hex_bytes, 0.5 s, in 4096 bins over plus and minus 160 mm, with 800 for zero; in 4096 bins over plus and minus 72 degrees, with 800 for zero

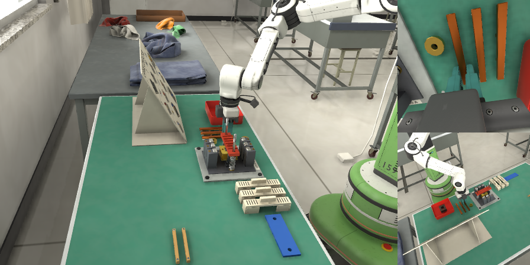R 129 622 1097, 0 100 0, -15 0 99, 12. Base. Camera 639, 2 49 87, 100 -4 0

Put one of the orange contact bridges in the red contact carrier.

7FB7FC66D800800800FFF800800800
